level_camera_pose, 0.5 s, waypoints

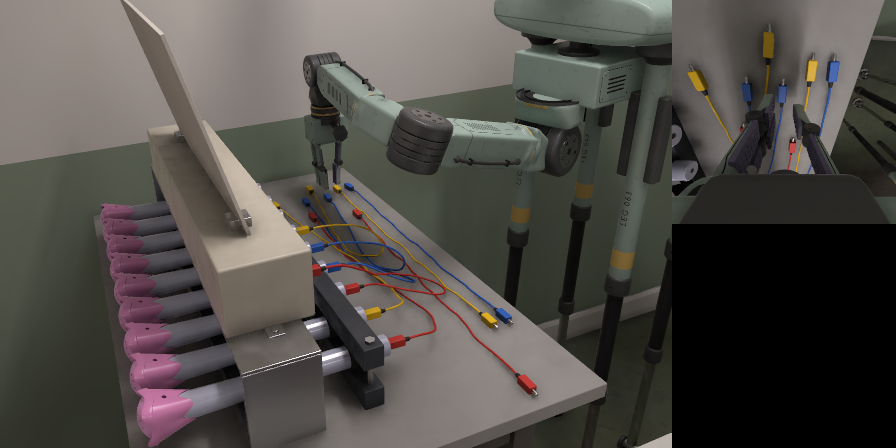R -36 538 1312, 1 100 0, 90 -1 43, 23. Base. Camera 600, -2 45 89, 100 4 0
R491635578501600500590499543023 B500500500

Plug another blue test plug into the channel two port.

R490645577500600500593500536023
